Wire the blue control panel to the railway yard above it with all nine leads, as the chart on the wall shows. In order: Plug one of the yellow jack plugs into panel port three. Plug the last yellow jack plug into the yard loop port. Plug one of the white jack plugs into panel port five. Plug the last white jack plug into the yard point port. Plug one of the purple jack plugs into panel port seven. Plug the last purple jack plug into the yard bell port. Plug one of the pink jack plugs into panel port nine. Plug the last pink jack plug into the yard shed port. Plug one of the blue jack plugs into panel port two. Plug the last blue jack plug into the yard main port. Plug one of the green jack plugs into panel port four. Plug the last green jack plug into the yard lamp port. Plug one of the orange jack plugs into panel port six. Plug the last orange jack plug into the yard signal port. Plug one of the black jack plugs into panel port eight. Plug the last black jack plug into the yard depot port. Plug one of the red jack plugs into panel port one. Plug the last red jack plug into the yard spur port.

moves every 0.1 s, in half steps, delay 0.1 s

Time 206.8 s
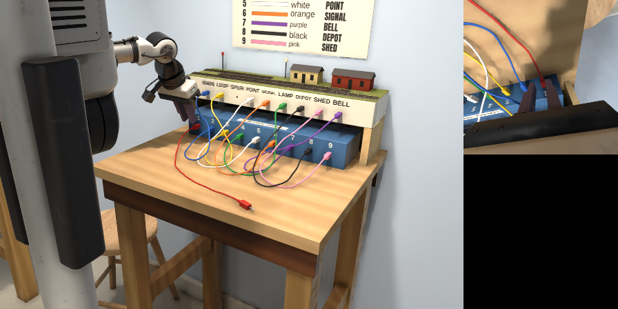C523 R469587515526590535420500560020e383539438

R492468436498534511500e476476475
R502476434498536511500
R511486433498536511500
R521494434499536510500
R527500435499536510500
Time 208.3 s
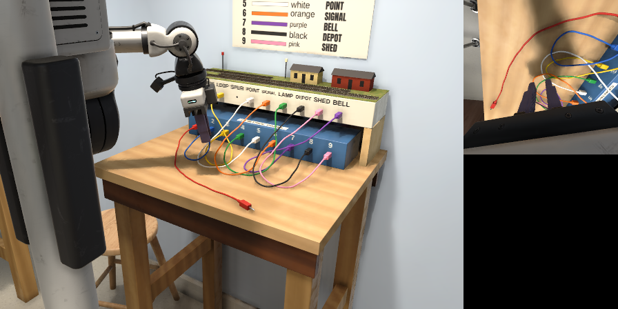C523 R486585465521597510505489599020e384531438

R532508439499536510500
R532506439499536510500
R530506437499536510500e542486527
R530506437499536510500
R532506439499534510500
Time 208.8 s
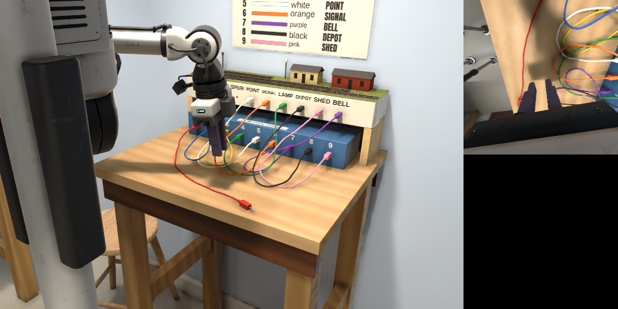C523 R495587447513599504542491590020e396527447

R532508439499534510500
R530510440498536511500
R530510440498536511500e565490529
R531514441499536510500e571490528
R529518445501534509500e571494525
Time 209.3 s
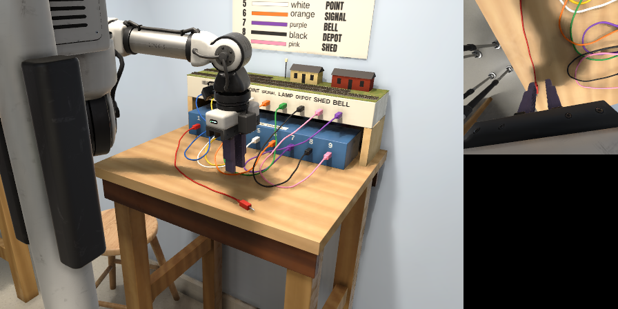C523 R503589431504600501570497572020e413525455

R522524457500526507500
R515526468501516504500
R508518483
hold
hold
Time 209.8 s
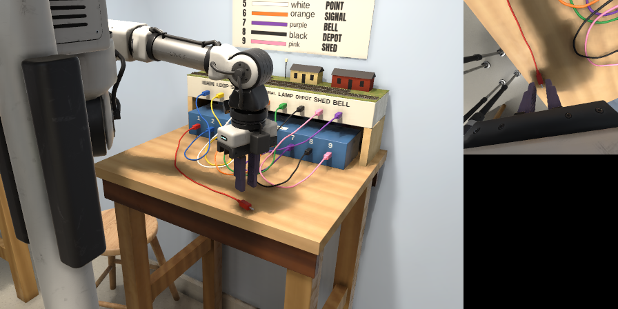C523 R506594424500600501579499562020e423526458

hold
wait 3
R499516498498500501500
R499530496498498501500
R499538496497498499500
R501538497
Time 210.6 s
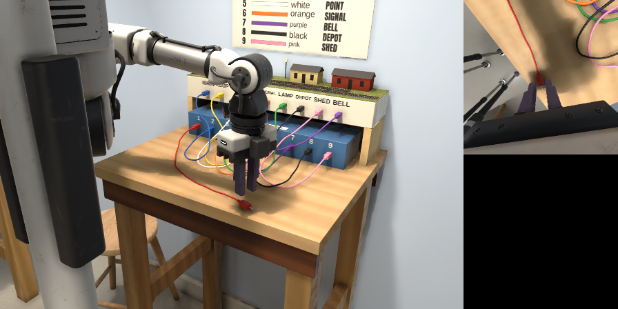C523 R506597423500600500578500562020e423528459

R499532498
R499524498e507504500
hold
R500502500
hold
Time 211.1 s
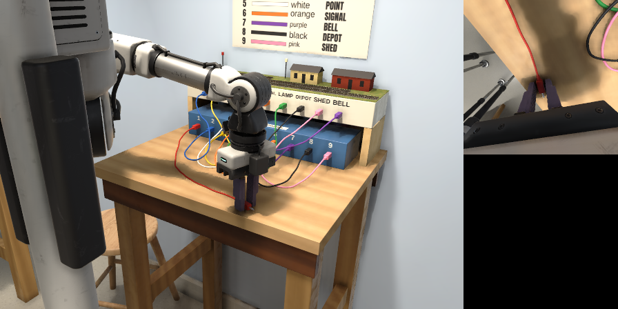C523 R506605423500600499578500562020e424531459

R500500500500498500480
hold
hold
hold
hold
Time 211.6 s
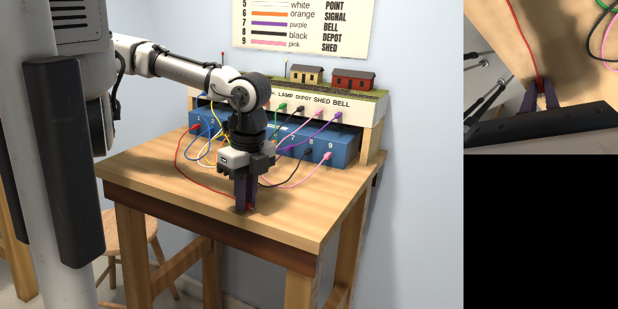C523 R506605423500600499578500563012e424531459

hold
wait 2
R500472500500496500500
R501442502500492500500
R498428508500480500500
R497430517500468500500
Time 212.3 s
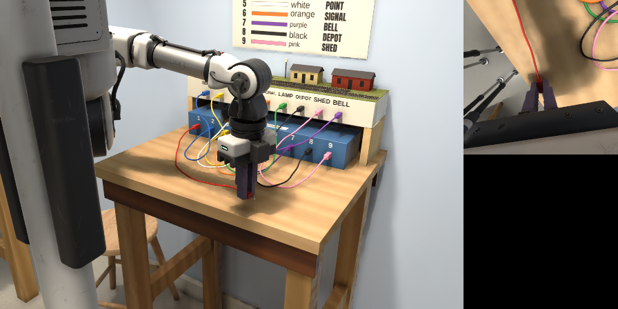C523 R506595423500600499573500569011e422527458

R495438532500462500500e476462485
R494446545498462501500e473466484
R491458556498462501500
R490468564500462500500
R488478570500462500500
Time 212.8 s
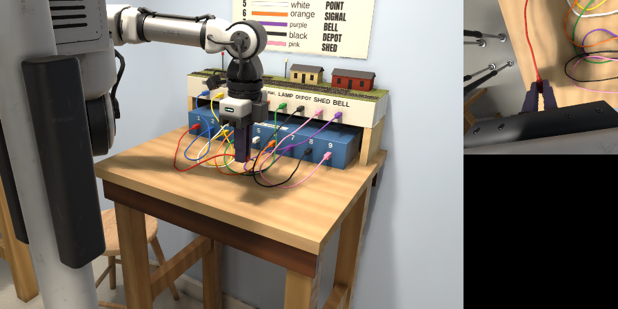C523 R504582434500600499547501588011e417520455

R487484571501462502500
R486488574501462502500e481488489
R488488573500462500500e483488489
R488488573502464499500e487490492
R488488573503464501500
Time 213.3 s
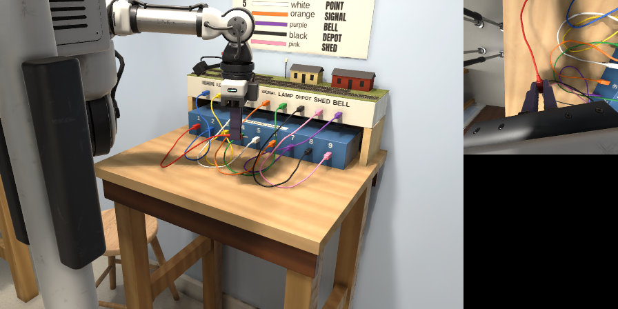C523 R501578455500600498511502599011e410518451

R488488573500462500500
R488486573500462500500
R487486571500462500500
R488486570501462502500e506488498
R489488571501462502500e509486499
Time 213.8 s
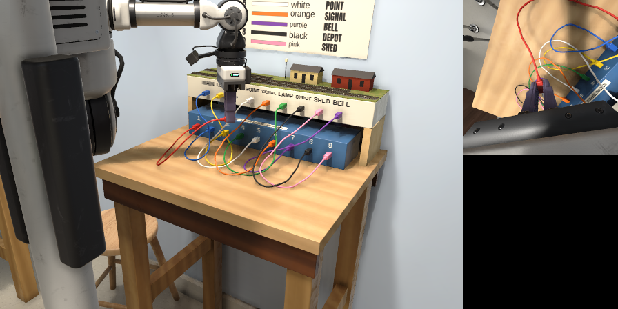C523 R497574475500600498476502597011e410517451

R488488573502462499500e511492502
R488486573502462499500e512496504
R488488573501464502500e518496505
R491490573501464502500e522498507
R493492574502462499500e524496508
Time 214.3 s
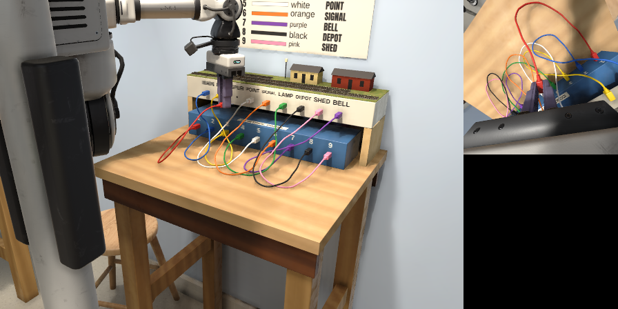C523 R495571492500600498447502585011e413515452

R497496572502462499500
R502500573503462501500
R512512569501462502500
R518520564500466500500
R522522552502476499500
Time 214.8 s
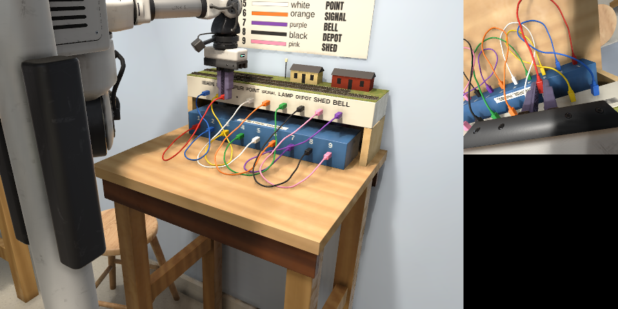C523 R496572511501600498421502561011e422517456

R521520536502488499500
R514512517
hold
R500500500
hold
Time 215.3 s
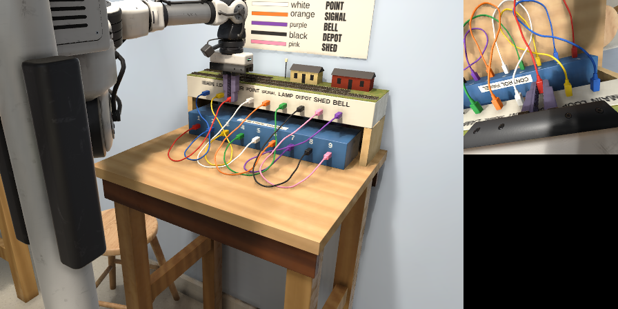C523 R499576518501600499416502554011e430521458

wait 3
R501500502
R503500505e507494500
R504502507
R505500508
R505500508
R507500510
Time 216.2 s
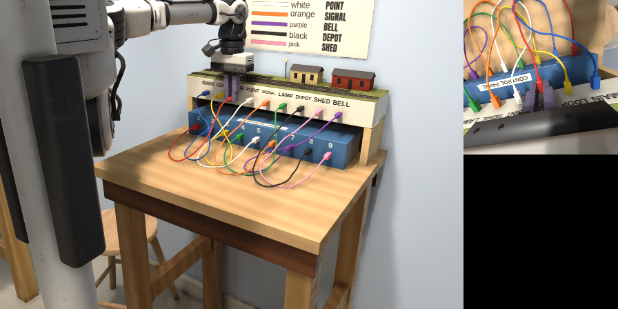C523 R500576519501600498416502555011e432520459

R507500510
R507500510
R507500510
R508500512
R509500513
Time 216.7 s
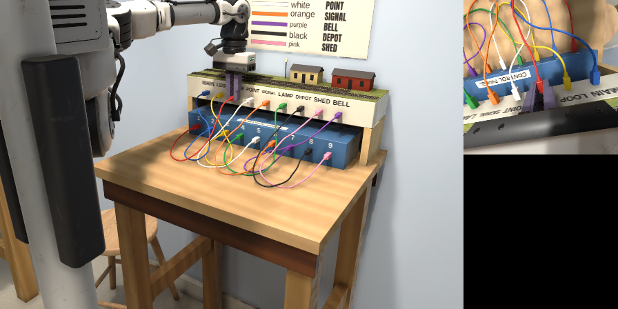C523 R501576521501600498416502555011e435521459

R510500515
hold
R503500505
R501500502
R499500498
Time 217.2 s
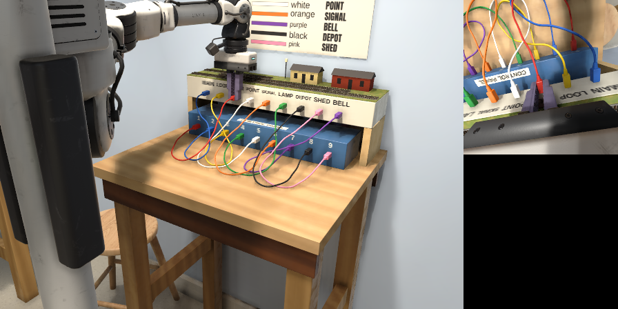C523 R502576522501600497416502554011e437522460

hold
hold
R500500500500500500514
R499500498500500500509
hold
hold
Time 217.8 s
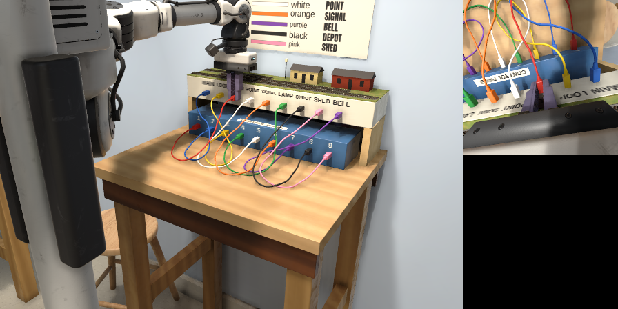C523 R502576522501600499416502554011e436522459

hold
hold
hold
hold
R493476490
R486450475e478466488
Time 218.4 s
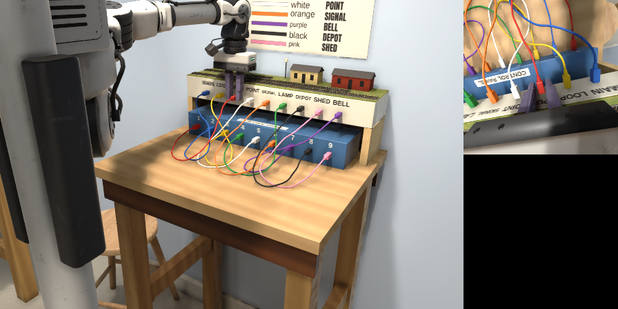C523 R501574521501600499416502554020e435521459

R478432462e464454481
R469428453e454454477
R466426448e449454474
R464428445e447456470
R465434446e453460471
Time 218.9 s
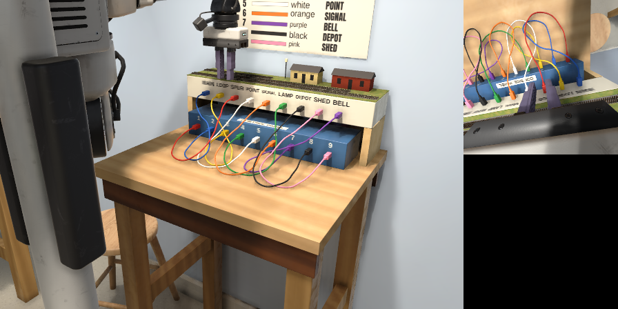C523 R494557511501600499416501554020e425511454

R468442451e461466473
R476456460
R484470472e481492489
R491484487e490504499
hold
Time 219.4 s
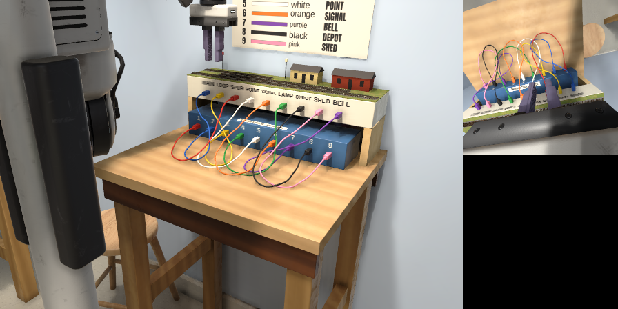C523 R488545500501600499416502555020e415503448

R500500500
hold
hold
hold
hold
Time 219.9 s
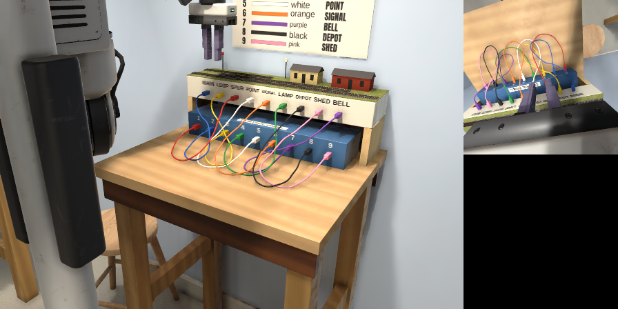C523 R487544500501600499416502555020e415504448

hold
hold
hold
hold
hold
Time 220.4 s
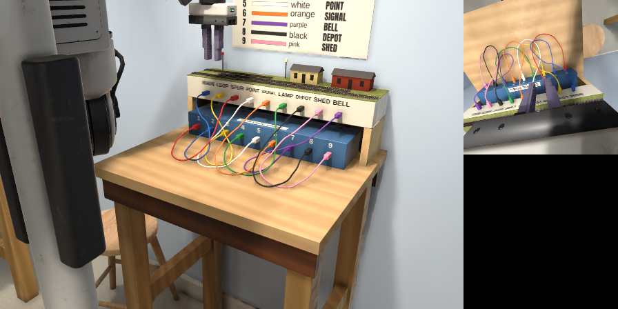C523 R487544500501600499416502555020e415504448

done
